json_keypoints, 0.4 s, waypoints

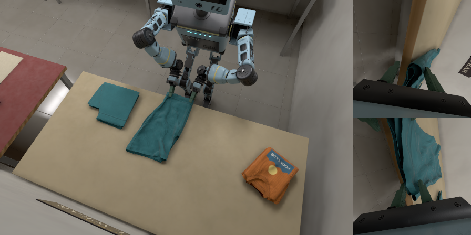R 496 -80 15, 86 11 -50, 50 -1 86, 31. L 496 64 13, 86 -12 -49, 50 0 87, 63. Base. Camera 1222 248 1239, -42 -17 -89, -33 94 -3
{"right": {"points": [392.9, -92.9, 74.3, 483.4, -79.9, -7.5, 509.0, -80.6, 36.6]}, "left": {"points": [392.8, 78.6, 72.1, 516.8, 63.7, 48.9, 475.4, 63.6, -23.3]}, "base": [0.0, 0.0, 0.000]}

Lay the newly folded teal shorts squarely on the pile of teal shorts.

{"right": {"points": [394.8, -94.3, 76.4, 487.4, -80.5, -1.5, 508.6, -80.9, 35.1]}, "left": {"points": [392.9, 78.6, 72.1, 516.9, 63.7, 48.8, 475.3, 63.5, -23.3]}}
